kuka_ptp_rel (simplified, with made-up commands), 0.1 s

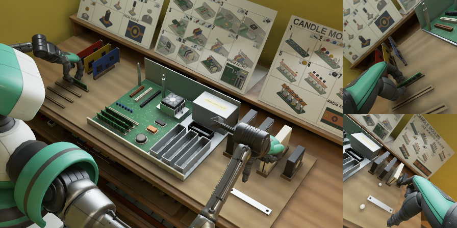R joints -24 81 59 101 84 -79 3, 459 -510 182, 0 -1 -100, 100 0 0, 72, tips 15 -12 123, 16 106 124, 6 44 75, -10 40 66, -21 39 60. L joints 87 78 -80 116 63 -61 44, 523 308 46, -1 0 -100, -100 0 1, 16, tips 15 -31 124, 24 -63 125, 6 -63 125, -10 -41 66, -21 -39 60. Torso joints 213. Base. Camera -251 -771 1026, 58 45 -68, 61 -79 0

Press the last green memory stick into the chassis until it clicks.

R: GRIP(72.2)
L: PTP_REL {A1 -0.08, A2 -0.01, A3 -0.03, A4 -0.04, A5 -0.06, A6 0.09, A7 0.01}
